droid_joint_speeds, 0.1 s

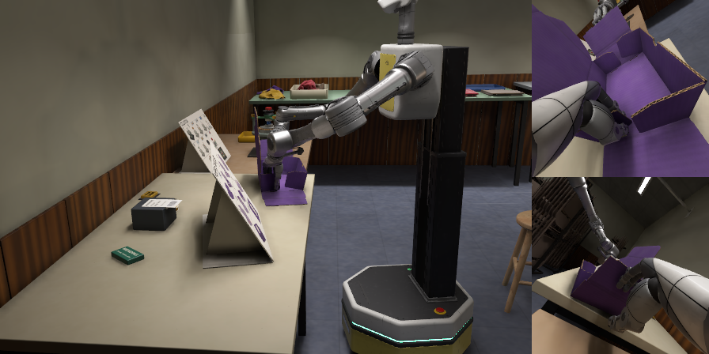R joints 14 51 -18 95 131 -59 -82, 544 -236 863, 16 68 -72, 16 70 70, 58, tips 13 14 134, 25 87 135, 7 89 135, -11 88 131. L joints 57 50 -82 105 72 -34 -10, 582 96 798, 1 0 -100, -24 97 0, 0, tips 17 -40 134, 24 -53 135, 6 -53 133, -11 -52 131. Torso joints 748. Base. Camera 695 1998 1385, -4 -96 -28, -100 5 -3

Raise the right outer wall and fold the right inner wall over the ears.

[0.14, -0.25, -0.16, -0.06, 0.10, -0.03, -0.12, 0.44, 0.000, 0.000, 0.000, 0.000, 0.000, 0.000, 0.000, 0.000, 0.000, 0.000, 0.000, 0.000, -0.01, -0.01, -0.01, -0.02, 0.00, 0.01, -0.01, 1.00, 0.000, 0.000, 0.000, 0.000, 0.000, 0.000, 0.000, 0.000, 0.000, 0.000, 0.000, 0.000, 0.008, 0.000, 0.000, 0.00]
